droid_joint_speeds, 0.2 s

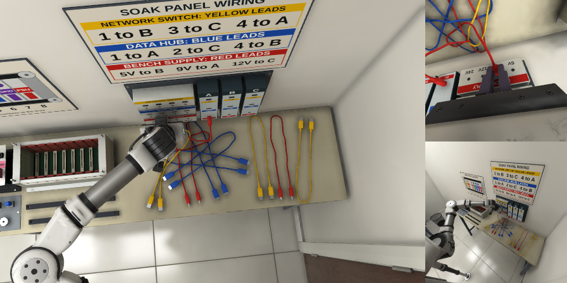R joints -40 106 93 102 99 68 122, 833 -113 134, 46 -6 -88, 15 99 1, 11. Torso joints 604. Base. Camera 492 -165 1189, 24 -6 -97, -25 -97 0

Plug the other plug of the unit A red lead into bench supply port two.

[0.00, 0.01, 0.01, 0.01, 0.05, -0.01, -0.03, 1.00, 0.000, 0.000, 0.000, 0.00]
